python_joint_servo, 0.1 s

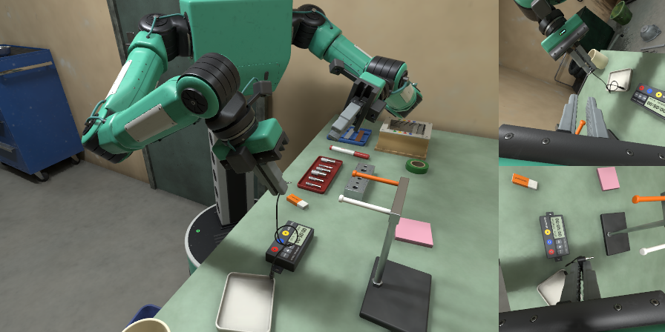R joints 63 25 -41 82 -106 95 -93, 708 -128 209, 11 47 -88, 69 60 41, 5. L joints 52 33 -46 107 70 -44 103, 655 17 269, 47 -83 -30, -43 9 -90, 14. Torso joints 642. Camera 1112 -306 512, -82 26 -51, 32 95 -3
right.servo_j([1.095, 0.440, -0.711, 1.423, -1.849, 1.662, -1.620])
right.gripper.move(0.005)
left.servo_j([0.903, 0.579, -0.808, 1.875, 1.223, -0.767, 1.794])
left.gripper.move(0.014)
torso.move(0.642)

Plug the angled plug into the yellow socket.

right.servo_j([1.079, 0.433, -0.663, 1.446, -1.816, 1.643, -1.707])
right.gripper.move(0.000)
left.servo_j([0.980, 0.511, -0.905, 1.826, 1.105, -0.788, 1.629])
